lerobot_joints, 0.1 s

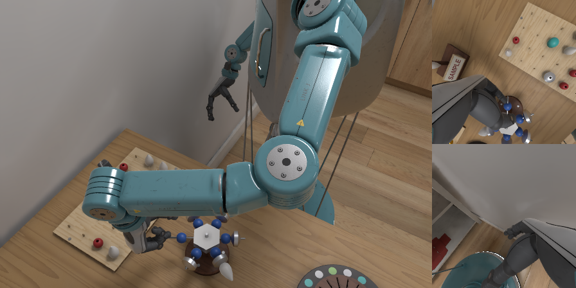R joints -19 26 -16 72 82 -28 3, 195 -227 562, -16 77 -61, 78 -28 -56, 96, tips 15 -12 123, 21 106 124, 4 106 125. L joints 54 63 -54 77 81 -99 50, 385 426 878, -67 -45 -58, -40 -45 80, 17, tips 15 -24 124, 15 -69 126, 7 -43 72. Torso joints 317. Base. Camera 333 858 1598, -7 -67 -74, -99 10 0
{"right_j1.pos": -18.6, "right_j2.pos": 26.4, "right_j3.pos": -15.6, "right_j4.pos": 71.8, "right_j5.pos": 82.1, "right_j6.pos": -28.2, "right_j7.pos": 3.5, "right_grip.pos": 100, "right_thumb_x.pos": 15.0, "right_thumb_y.pos": -12.0, "right_thumb_z.pos": 123.1, "right_index_x.pos": 21.2, "right_index_y.pos": 105.6, "right_index_z.pos": 124.2, "right_middle_x.pos": 4.1, "right_middle_y.pos": 106.3, "right_middle_z.pos": 125.3, "left_j1.pos": 54.2, "left_j2.pos": 62.9, "left_j3.pos": -54.5, "left_j4.pos": 77.5, "left_j5.pos": 81.4, "left_j6.pos": -99.0, "left_j7.pos": 49.8, "left_grip.pos": 18, "left_thumb_x.pos": 15.0, "left_thumb_y.pos": -24.3, "left_thumb_z.pos": 124.5, "left_index_x.pos": 15.3, "left_index_y.pos": -69.0, "left_index_z.pos": 126.0, "left_middle_x.pos": 6.5, "left_middle_y.pos": -43.4, "left_middle_z.pos": 71.7, "t1.pos": 316.9, "forward.pos": 0.0, "left.pos": 0.0, "turn_left.pos": 0.0}

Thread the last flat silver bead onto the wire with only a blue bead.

{"right_j1.pos": -18.6, "right_j2.pos": 26.4, "right_j3.pos": -15.6, "right_j4.pos": 71.8, "right_j5.pos": 82.0, "right_j6.pos": -28.2, "right_j7.pos": 3.5, "right_grip.pos": 100, "right_thumb_x.pos": 15.0, "right_thumb_y.pos": -12.0, "right_thumb_z.pos": 123.1, "right_index_x.pos": 21.2, "right_index_y.pos": 105.6, "right_index_z.pos": 124.3, "right_middle_x.pos": 4.0, "right_middle_y.pos": 106.3, "right_middle_z.pos": 125.3, "left_j1.pos": 51.2, "left_j2.pos": 65.1, "left_j3.pos": -51.7, "left_j4.pos": 80.6, "left_j5.pos": 85.5, "left_j6.pos": -92.7, "left_j7.pos": 44.4, "left_grip.pos": 18, "left_thumb_x.pos": 14.8, "left_thumb_y.pos": -24.2, "left_thumb_z.pos": 124.5, "left_index_x.pos": 15.2, "left_index_y.pos": -68.6, "left_index_z.pos": 125.9, "left_middle_x.pos": 6.5, "left_middle_y.pos": -43.4, "left_middle_z.pos": 73.7, "t1.pos": 316.8, "forward.pos": 0.0, "left.pos": 0.0, "turn_left.pos": 0.0}
